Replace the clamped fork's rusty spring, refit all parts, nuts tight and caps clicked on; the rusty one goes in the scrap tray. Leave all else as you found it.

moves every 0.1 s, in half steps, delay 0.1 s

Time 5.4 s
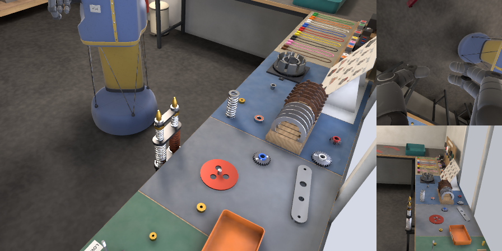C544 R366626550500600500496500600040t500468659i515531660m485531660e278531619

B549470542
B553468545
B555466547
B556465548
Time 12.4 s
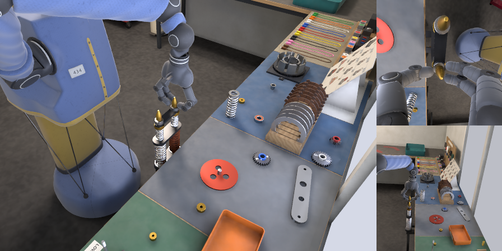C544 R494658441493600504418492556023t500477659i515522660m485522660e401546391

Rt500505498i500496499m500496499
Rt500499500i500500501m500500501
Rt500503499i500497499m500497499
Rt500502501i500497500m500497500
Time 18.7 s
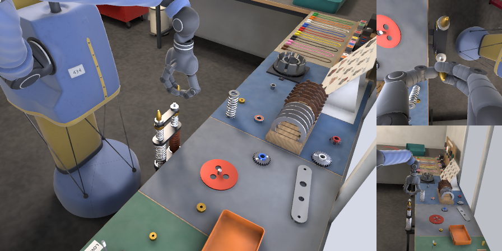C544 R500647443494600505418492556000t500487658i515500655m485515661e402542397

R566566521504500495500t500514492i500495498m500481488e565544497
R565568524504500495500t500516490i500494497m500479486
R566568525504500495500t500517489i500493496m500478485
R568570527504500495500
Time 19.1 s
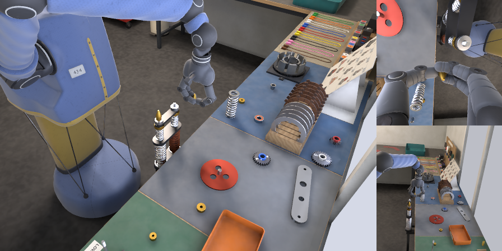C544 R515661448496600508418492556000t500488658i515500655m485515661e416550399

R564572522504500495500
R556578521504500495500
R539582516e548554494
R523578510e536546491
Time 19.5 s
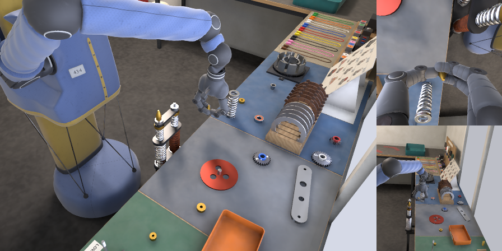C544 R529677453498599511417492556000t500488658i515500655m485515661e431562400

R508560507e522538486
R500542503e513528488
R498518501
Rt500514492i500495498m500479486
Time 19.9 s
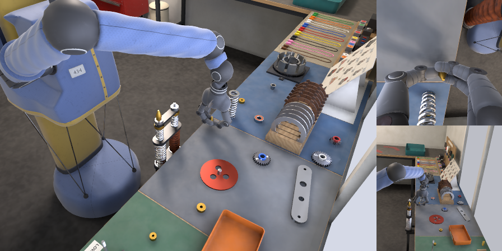C544 R532692454499599511417493556000t500488658i515500655m485515661e437569399

Rt500511494i500497499m500481488
R500498503500500497500
hold
hold
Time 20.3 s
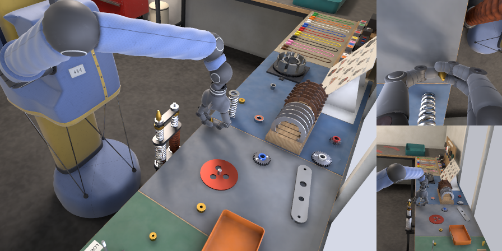C544 R532692454500599511417493556000t500487658i515500655m485515661e437570398

hold
R501500502
R500504500498502501500
R498508501
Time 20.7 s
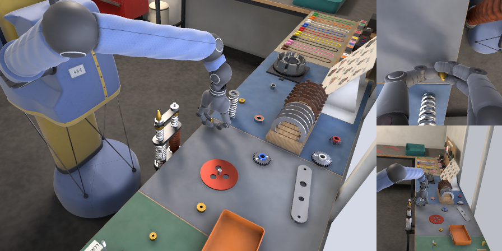C544 R532693454500599511417494556000t500487658i515500655m485515661e437570398

R500508503
R500506503
R500506503
R500506503t500511495m500481487
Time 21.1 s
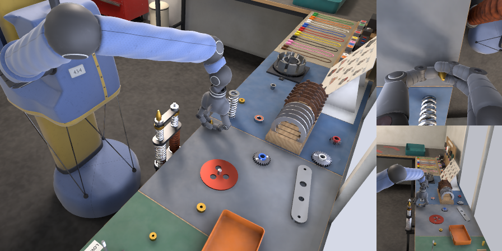C544 R532695453500599511418494556000t500487658i515500655m485515661e438571398

R500506503
R500498503t500513493i500496498m500479485
Ri500495498
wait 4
Rt500512494i500496498m500481487
Rt500505498i500498499m500492495
Rt500499500i500501500m500501500
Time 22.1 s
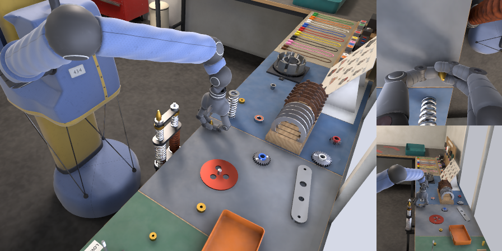C544 R532696454500599511418494556000t500487658i515500655m485515661e438572398

Rt500498500i500502500m500502500
Rt500497500i500504500m500502500
Rt500496500i500505501m500503499
Rt500490501i500521504m500508499
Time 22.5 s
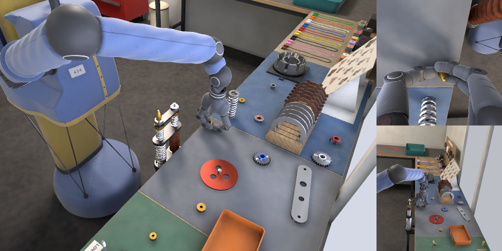C544 R532696453500599511418494556002t500485658i515500654m485519662e438572398

Rt500491500i500527506m500509498
Ri500529506m500507497
Ri500524506
Ri500519504m500497496
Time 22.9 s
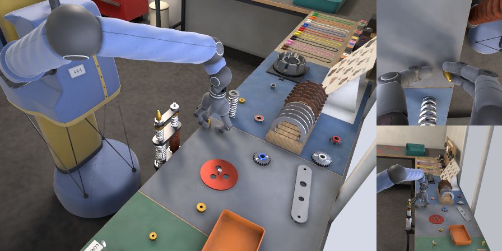C544 R532696454500599511418494556027t500476659i515519657m485532662e438572398

Ri500514504m500493496
Ri500508503m500492497
Ri500492500m500494501
Ri500488499
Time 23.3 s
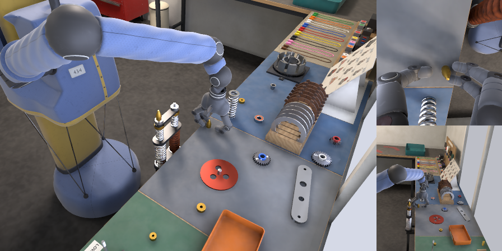C544 R532696454500599511418494556035t500475658i515537661m485529658e438572398

Ri500488499m500498502
hold
hold
Rm500498500
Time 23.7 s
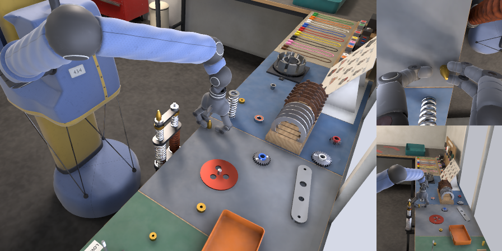C544 R532696454500599511418494556028t500475658i515525661m485525660e438572398

hold
hold
R495494506
R490490507
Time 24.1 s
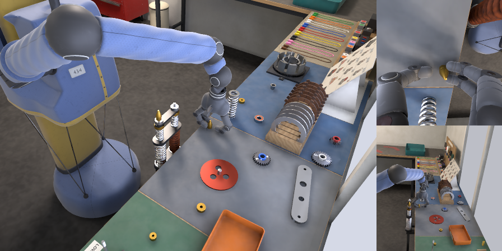C544 R532696454500599511418494556026t500475658i515524660m485524660e438572398

R492476506
R496460505
R497438502
R496422501
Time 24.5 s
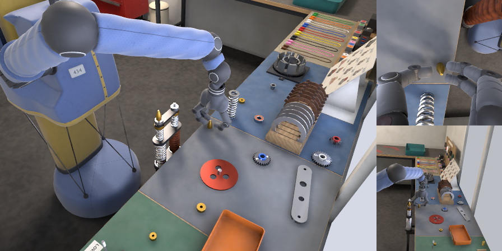C544 R531691454500599511418494556026t500475658i515524660m485523660e436569398

R489414496e470456513
R479416488e463452510
R462416479498500501500e453454500
R447422469497500502500
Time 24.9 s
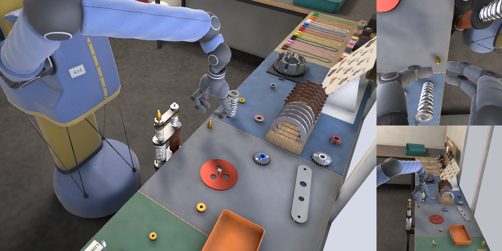C544 R528673453500599511418494556026t500475658i515524660m485523660e428559400

R436432461498500504500
R427438455496500505500
R420444453496500505500
R420446453496500505500e425464483
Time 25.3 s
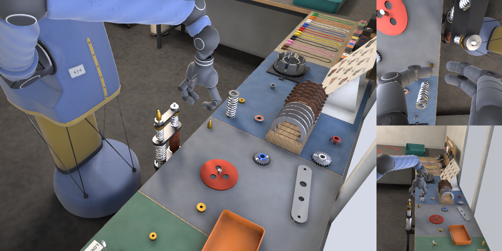C544 R514658444498600509418494556026t500475658i515524660m485523660e413550396

R421446451496500505500e423464490
R421444451496500505500e424466492
R421448454496500505500
R427458455496500505500
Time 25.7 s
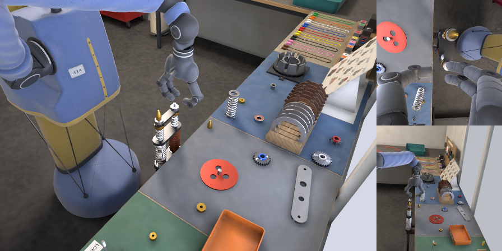C544 R497646433496600507418493557026t500475658i515524660m485523660e394542392

R438498464496500505500
R455536473
R478548487
R492538496e506514488
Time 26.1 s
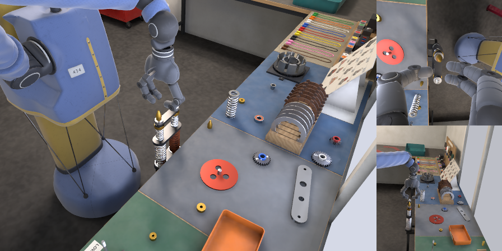C544 R483645424494600505418493557026t500475658i515524660m485523660e382541386

R498518504498498501500e509504498
hold
R498498504
hold
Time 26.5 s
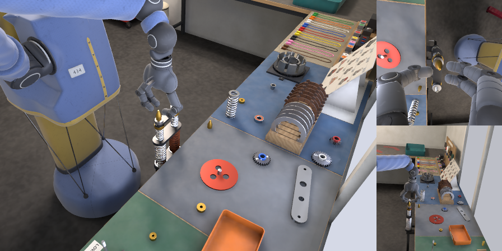C544 R482651424493600504418492556026t500475658i515524660m485523660e383543385

hold
hold
R500498503
hold
Rt500502500i500498499m500498500
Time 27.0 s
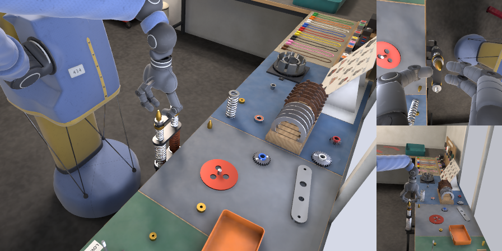C544 R482651423494600505418492556026t500475658i515524660m485523660e383543385

R498508501t500502499i500497499m500498499
R500518500t500502500i500498500m500498500
R500524500t500503499i500497499m500497499
R501526502t500499500i500500501m500500501
R500522503t500500501
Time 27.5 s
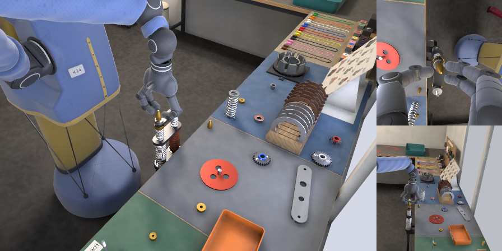C544 R482655423493600504418492556021t500477658i515521660m485521659e384545383

R500512503t500499501
R500504503
hold
hold
